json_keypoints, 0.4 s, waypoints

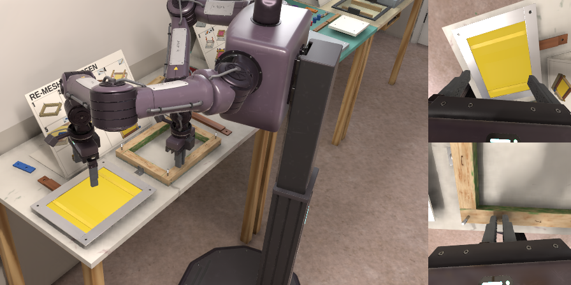R 275 29 49, 0 0 -100, -13 -99 0, 10. L 451 305 166, 0 0 -100, 81 -59 0, 110. Base. Camera -221 1226 1131, 24 -76 -61, -93 -35 7
{"right": {"points": [275.4, 28.7, 168.7, 277.2, 44.0, 48.7, 273.3, 14.0, 48.6]}, "left": {"points": [451.2, 305.4, 285.9, 503.9, 267.4, 165.9, 398.6, 343.6, 165.9]}, "base": [0.0, 0.0, 0.000]}

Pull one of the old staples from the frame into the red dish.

{"right": {"points": [279.8, 14.3, 200.3, 281.0, 24.7, 80.3, 278.4, 4.9, 80.3]}, "left": {"points": [450.8, 305.6, 286.0, 503.6, 267.5, 166.0, 398.3, 343.7, 165.9]}, "base": [0.0, -0.1, 0.000]}
